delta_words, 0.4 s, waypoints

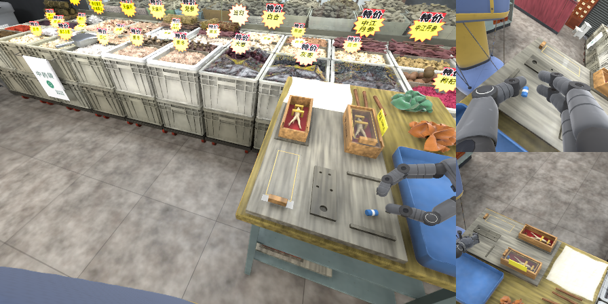R 386 425 284, -83 55 7, -10 -28 95, 21, tips 0 -22 177, 15 21 178, -15 21 178. Base. Camera 521, 0 69 72, 100 1 0

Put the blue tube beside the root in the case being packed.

R left 1 down 50 near 1 ccw 1t500500500i500501500m500500500 B500500500
